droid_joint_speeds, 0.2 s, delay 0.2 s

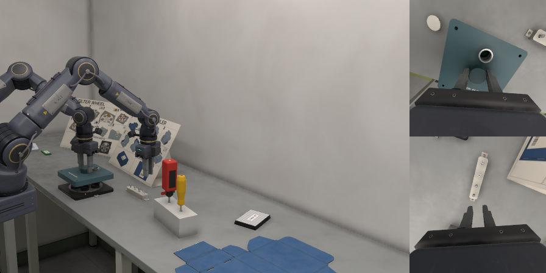R joints 0 43 -30 79 2 54 61, 529 -387 111, 0 0 -100, 99 10 0, 22. L joints -22 65 29 80 -48 63 -107, 440 -124 93, 0 0 -100, 3 -100 0, 39. Torso joints 587. Base. Camera -678 -1422 651, 82 52 -24, 55 -84 4

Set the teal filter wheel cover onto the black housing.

[0.00, 0.00, 0.00, 0.00, 0.00, 0.00, 0.00, 0.80, 0.01, 0.19, -0.10, 0.02, -0.11, -0.20, 0.02, 0.73, 0.000, 0.000, 0.000, 0.00]
